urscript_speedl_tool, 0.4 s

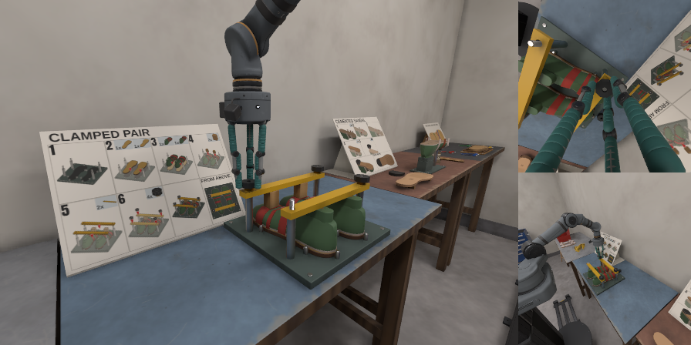R -24 164 544, 0 100 0, -90 0 -44, 35. Base. Camera 311, 0 26 97, 100 0 0

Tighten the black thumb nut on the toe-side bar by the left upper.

speedl(in_tool([-0.002, 0.002, 0.000, -0.01, -0.01, 2.17]), a=5)
rq_move(200)
set_base([0.000, 0.000, 0.000])
